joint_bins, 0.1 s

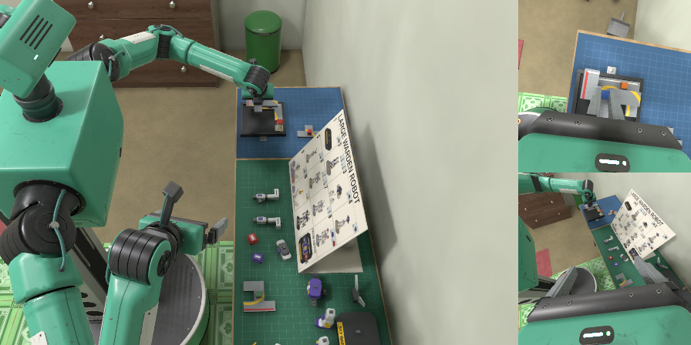R joints 44 62 -1 140 -67 86 -5, 371 -217 464, 27 70 -67, 96 -28 10, 110. L joints 28 62 -41 103 -141 99 116, 518 525 75, 3 46 -89, 100 -4 1, 14. Torso joints 702. Base. Camera 483 -647 1186, 2 60 -80, 100 -3 0

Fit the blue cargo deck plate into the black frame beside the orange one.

128 128 128 128 128 128 128 255 126 128 127 129 127 127 130 0 128 128 128 128
